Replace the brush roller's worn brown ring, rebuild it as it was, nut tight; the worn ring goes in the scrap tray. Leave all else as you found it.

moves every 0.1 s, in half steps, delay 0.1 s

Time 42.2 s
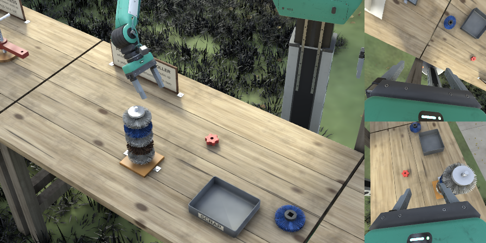C543 R463818628542580457433495426078e453729734 L634761569501600501406500533110e725719582

R421468445483516475500
R436478450485514481500
R457484464491510487500
R480490481495506494500
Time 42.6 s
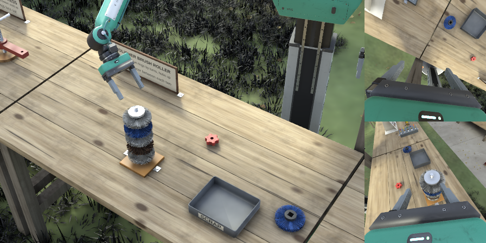C543 R444809618549564441423499436078e453740730 L633761569501600501406500533110e725719582

hold
hold
hold
R512508489
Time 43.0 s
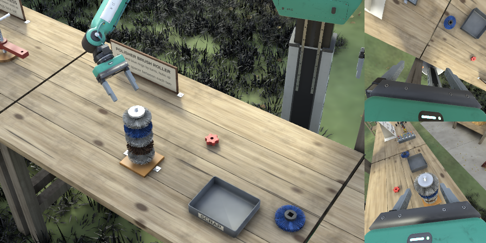C543 R441808615549561438422500438078e453743728 L634761569501600501406500533110e725719582

R523520474
R535528461
R538530455501502501500
R536528459
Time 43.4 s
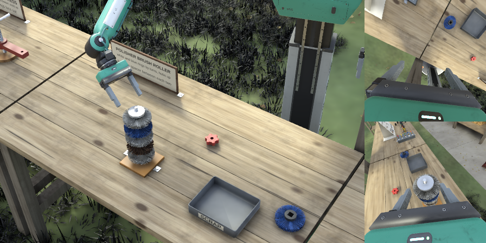C543 R445812610549561438422500438078e453748725 L633761569501600501406500533110e725719582

R529518469
R518510487
hold
hold
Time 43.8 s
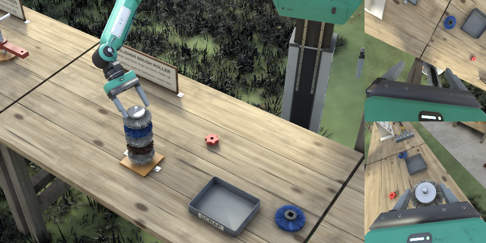C543 R450817603549562438421500438078e454754721 L634761569501600501406500533110e725719582

R501496501
R501496501500500500460
R503498500500500500460
R501498501500500500460
hold
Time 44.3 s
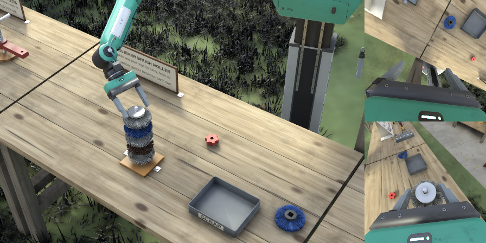C543 R450817603549562438421500438078e454754721 L634761569501600501406500533110e725719582

hold
hold
R504498502500500500460
R504498502500500500490
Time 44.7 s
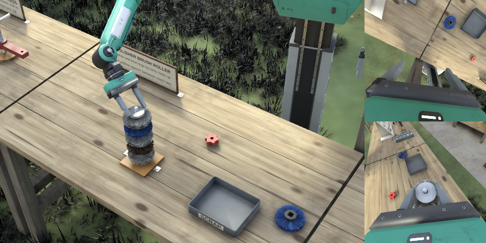C543 R450817603549562438421500438053e454754721 L634761569501600501406500533110e725719582

R504494502500500500490
R503480503500500500490
R501458501
R500430503
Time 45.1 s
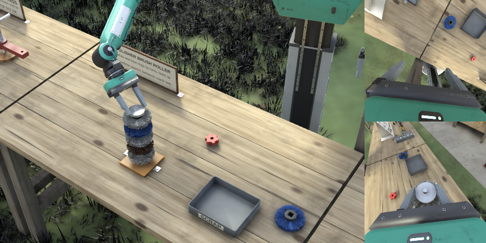C543 R450815603549562438421501438053e454753721 L633761569501600501406500533110e725719582

R498414507
R492428515499504501500
R482458522500506500500
R469500534499510499500
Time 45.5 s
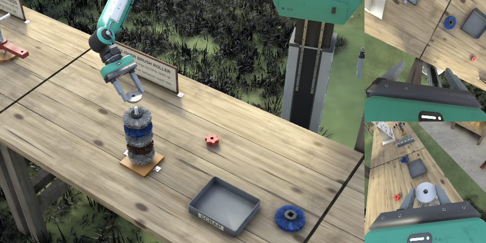C543 R449801605547562437420500440053e453745725 L634761569501600501406500533110e725719582

R455534543499514499500
R448558550500518500500
R445568552500518500500
R446574554500518500500
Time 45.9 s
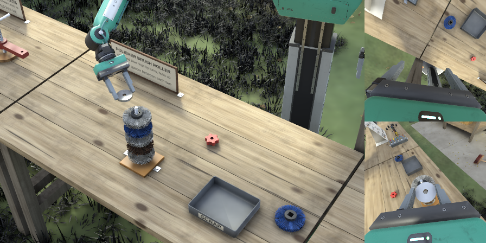C543 R440807612542562433415500447053e453740729 L634761569501600501406500533110e725719582

R451578550500518500500
R463586536499520501500
R475596523499520501500
R484602515500520500500e513562491
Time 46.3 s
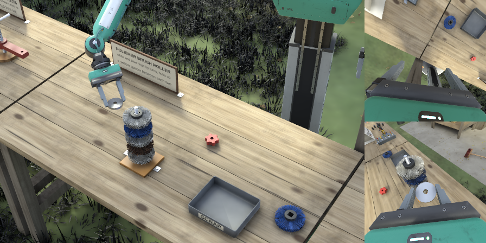C543 R429827623531561427408500461053e454744731 L634761569501600501406500533110e725719582

R485604513500518500500
R485602513500518500500
R484604515501520501500
R484602515501520501500
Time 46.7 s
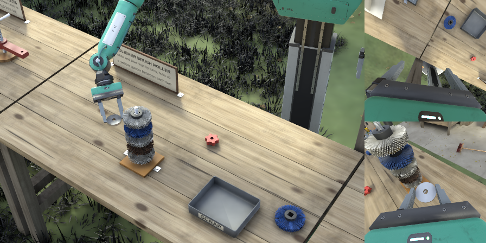C543 R425849626521561424404501473053e457759729 L633761569501600501406500533110e725719582

R485602513500518500500
R490596509500514500500
R496586504
R500560503500504503500
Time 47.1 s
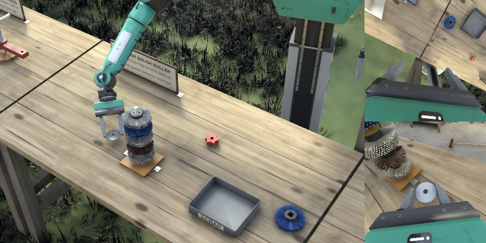C543 R422869628513561422401501484053e464776724 L633761569501600501406500533110e725719582

R501536501
hold
R504502502
hold
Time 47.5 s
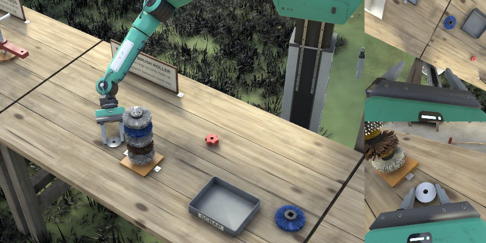C543 R422878628511562422401500486053e468784718 L634761569501600501406500533110e725719582

hold
R501498501500500500525
hold
hold
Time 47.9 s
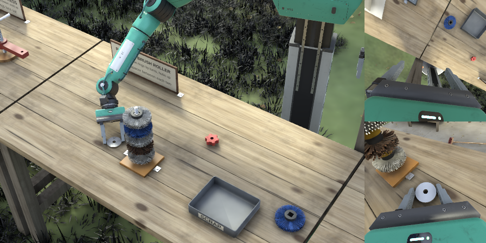C543 R422878629511561422401500486069e468784718 L634761569501600501406500533110e725719582

hold
R501492501
R503478506
R502456509500498500532
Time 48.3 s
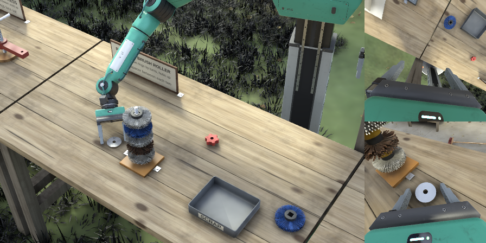C543 R422878628511561422401500486078e468783719 L634761569501600501406500533110e725719582

R510430505500494500500
R520410495500486500500
R532400485500478500500
R538398476500474500500
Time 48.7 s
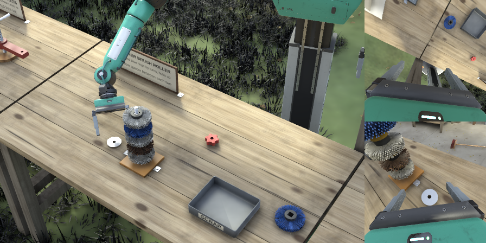C543 R424863628516562423402500479110e463773726 L633761569501600501406500533110e725719582

R541394471500470500500e469428498
R543394472500470500500
R540394472500470500500
R541396474500470500500
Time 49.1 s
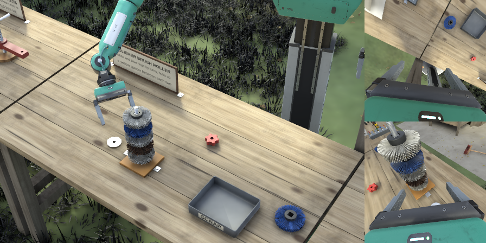C543 R432841622532562428409500460110e457757728 L633761569501600501406500533110e725718582

R541396474500470500500
R540404472500472500500
R538432468500478500500
R540466461499486499500
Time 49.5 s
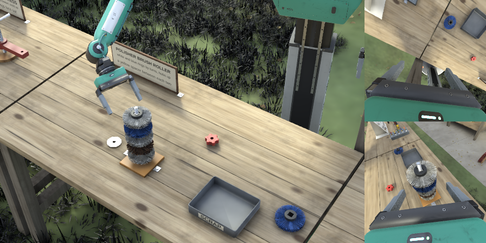C543 R440821615546562436419500442110e454748727 L634761569501600501406500533110e725718582

R543502456
R542522454500498500500
R537526461
R529520469
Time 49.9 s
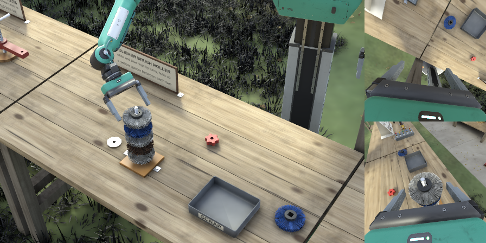C543 R448822606549562438422500438110e454753721 L633761569501600501406500533110e725718582

R516510482
hold
hold
hold
R503498503
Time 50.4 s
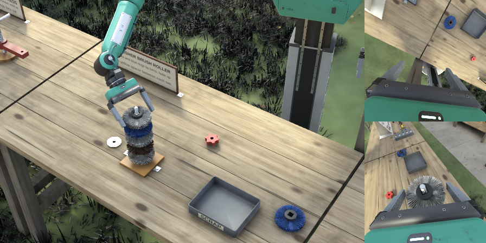C543 R451824602549562438422500438110e455757718 L634761569501600501406500533110e725718582

R504498504500500500460
R504498504500500500460
R503498503500500500460
R501498501500500500490
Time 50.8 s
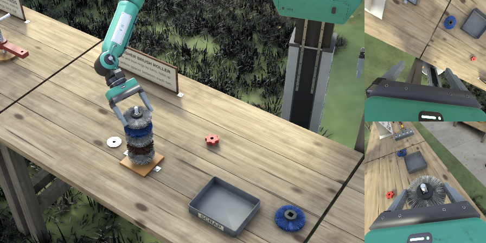C543 R451825603549562438422500438096e455757718 L634761569501600501406500533110e725718582

R501494501500500500490
R503478503499500501490
R504456502
R503424503500500500500
R503400503
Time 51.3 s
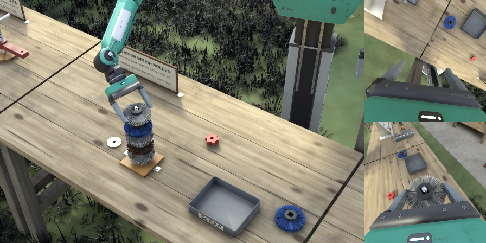C543 R451819603549562438421500438096e454754720 L633761569501600501406500533110e725718582

R507396507
R514412512
R526446523
R536480534
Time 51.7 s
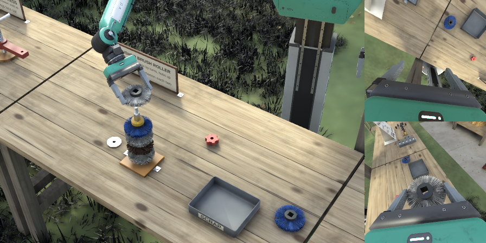C543 R453800604549562438421500438096e452744724 L634761569501600501406500533110e725718582

R551518548
R559544557
R566560562
R566564564
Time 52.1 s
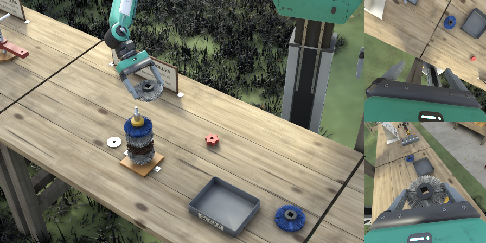C543 R463805614549562438421500438096e453734731 L634761569501600501406500533110e725718582

R563566561
R557572554
R542586540
R530598527
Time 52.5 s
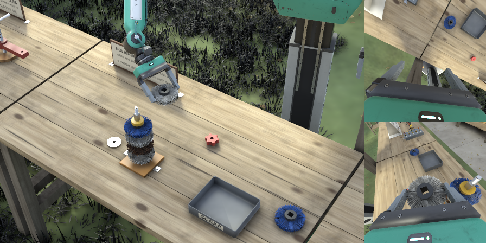C543 R476820626549562438421500438096e453729734 L634761569501600501406500533110e725718582

R520604519
R519606518
R520606519e511578485
R520604519
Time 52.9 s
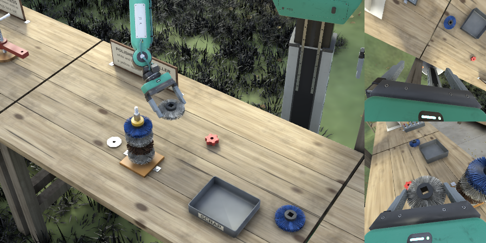C543 R479840629549561438422500438096e454743733 L633761569501600501406500533110e725718582

R519602518499500501500
R518602516
R511596512
R504586504
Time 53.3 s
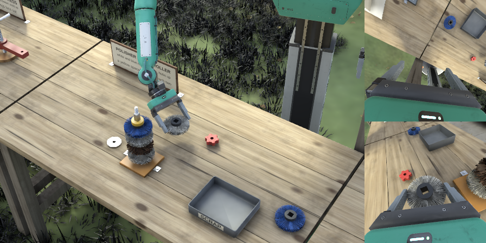C543 R484865633549561438422500438096e459761731 L634761569501600501406500533110e725719582

R501562501
R501536501
R501514501
hold
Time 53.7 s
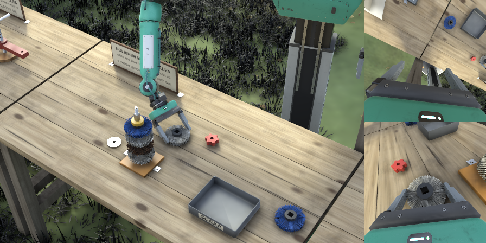C543 R484877634549561438422500438096e464772728 L634761569501600501406500533110e725719582

hold
hold
R501498501
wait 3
R501498501500500500514
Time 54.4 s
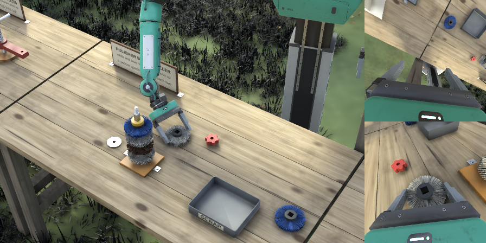C543 R484877634549562438422500438096e464773728 L634761569501600501406500533110e725719582

hold
hold
hold
hold
R498484504
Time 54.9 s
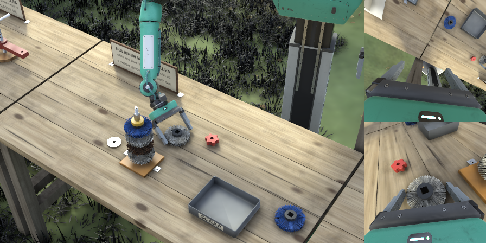C543 R484877634549562438422500438110e464773728 L634761569501600501406500533110e725719582

R497464508
R485436508
R471416507
R449410500
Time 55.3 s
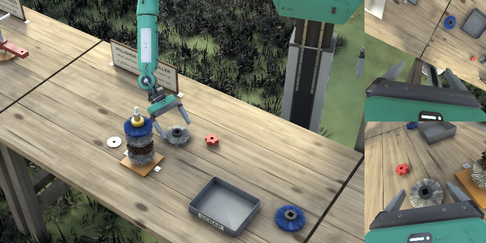C543 R481868635549562438422500438110e461767730 L634761569501600501406500533110e725719582

R432416494500500500460
R421420487500500500460
R419420487499500499468
R418422490
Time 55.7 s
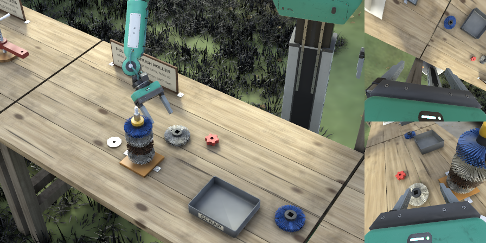C543 R466851633549562438422500438067e456752732 L634761569501600501406500533110e725719582

R423422492500500500500
R426422483
R434424471
R450430451
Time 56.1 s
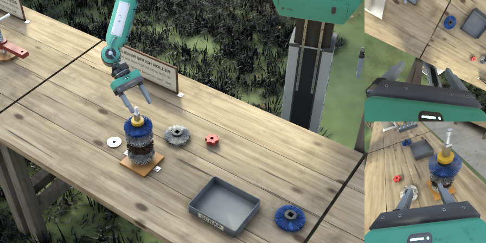C543 R451836630549562438421500438066e454744731 L634761569501600501406500533110e725719582

R465436432
R487456426
R505480431
R524506440
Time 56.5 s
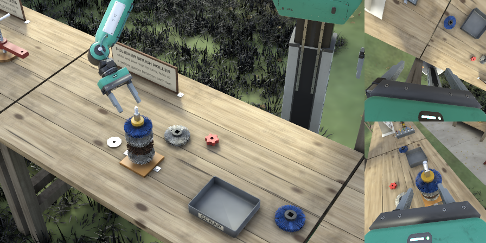C543 R443824615549561438422500438066e453748726 L633761569501600501406500533110e725719582

R535522449
R538526458e503530465
R531522466
R519512480
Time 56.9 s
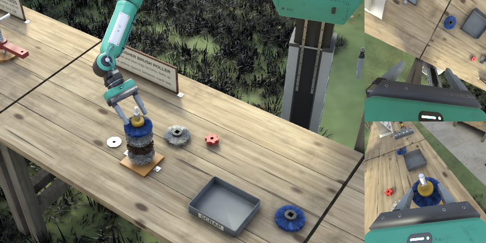C543 R449828605549561438422500438066e454755718 L634761569501600501406500533110e725719582

R510504493
hold
hold
R501498501500500500460
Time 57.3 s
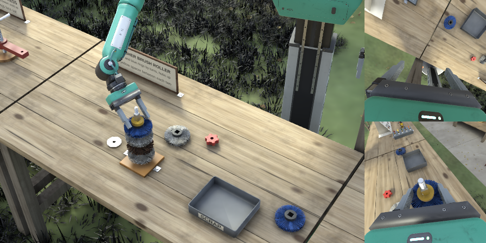C543 R451830603549561438422500438066e454757716 L634761569501600501406500533110e725719582

R501498501500500500460
R501498501500500500460
R503498503500500500490
R503496503500500500490
R503482503500500500490
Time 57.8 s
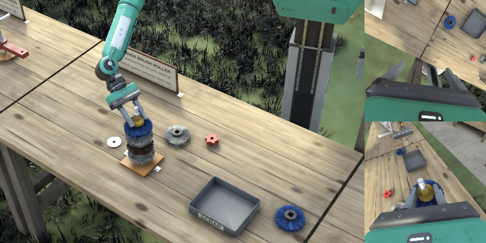C543 R451830603549561438422500438042e454757716 L634761569501600501406500533110e725719582

R503460503
R501428501
R503402503
R504392504
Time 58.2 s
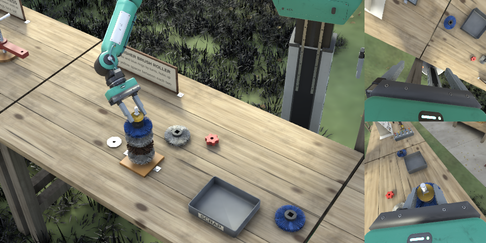C543 R451822603549561438421500438042e453753718 L633761569501600501406500533110e725719582

R507398507
R516430515500498500500
R528466526
R542510538500498500500
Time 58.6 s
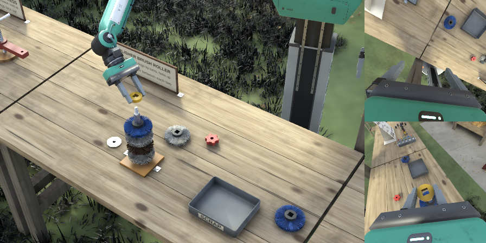C543 R452803604549562438422500438042e452742724 L634761569501600501406500533110e725719582

R551544548
R558568555500498500500
R561576558500496500500
R561576556
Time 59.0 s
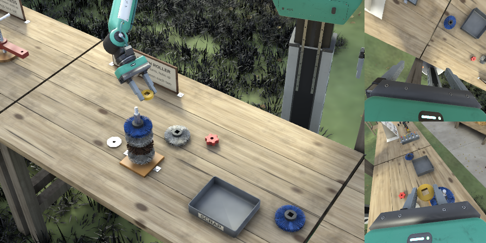C543 R462810613549562439422500437042e452736730 L634761569501600501406500533110e725719582

R561578556500496500500
R554584551
R544590543500496500500
R536598534
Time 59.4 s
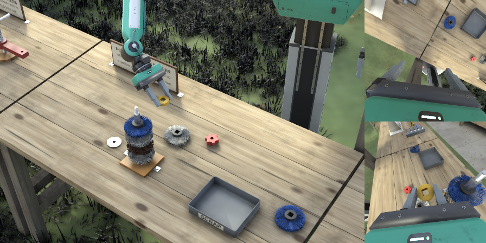C543 R473825623551562440424500435042e453737732 L634761569501600501406500533110e725719582

R531602529500498500500
R528606526500498500500
R526606525500498500500
R522602521e521574484
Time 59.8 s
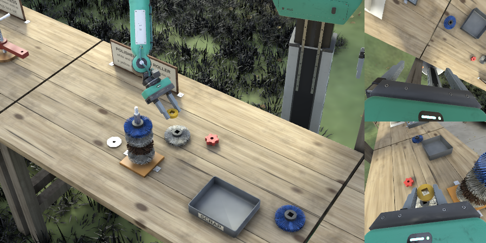C543 R481849631552561441425500434042e455751731 L634761569501600501406500533110e725719582

R515594514501498501500
R508568506
R504544504
R501520501
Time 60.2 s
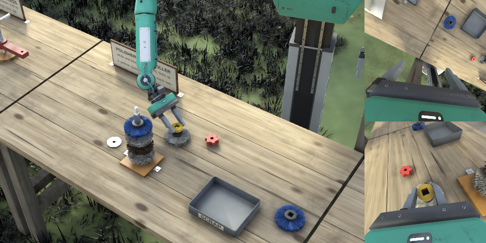C543 R484869634553562442426500432042e460765728 L634761569501600501406500533110e725718582

R501506501
hold
hold
R501498501500500500500
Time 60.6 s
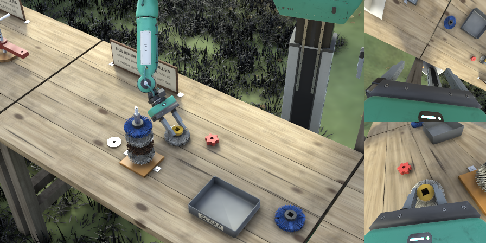C543 R484871634553562442426500433042e461767727 L634761569501600501406500533110e725718582

hold
hold
hold
R501498501500500500524
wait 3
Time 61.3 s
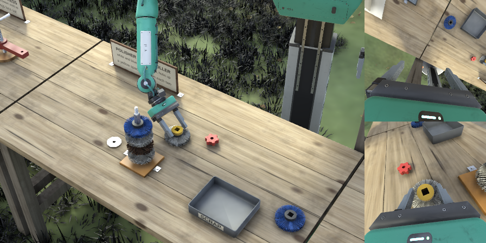C543 R484871634553562442426500433067e461767727 L634761569501600501406500533110e725718582

hold
R500486503
R495470507499500501540
R484446509499500501540
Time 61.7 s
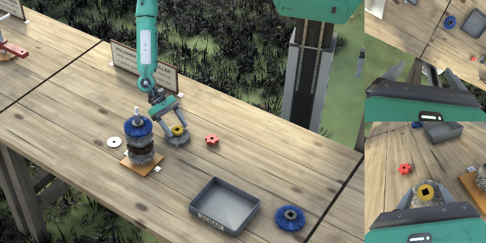C543 R484870634553562442426500433067e460767727 L634761569501600501406500533110e725718582

R471422510500502500534
R454408506
R445406504500502500500
R439408501500504500500
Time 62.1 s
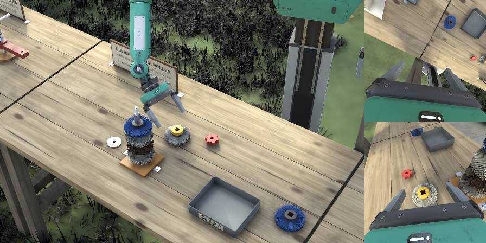C543 R476854636552562441425500434110e456754731 L634761569501600501406500533110e725718582

R438408500
R436410498500504500500
R437414495
R437432478499504499500
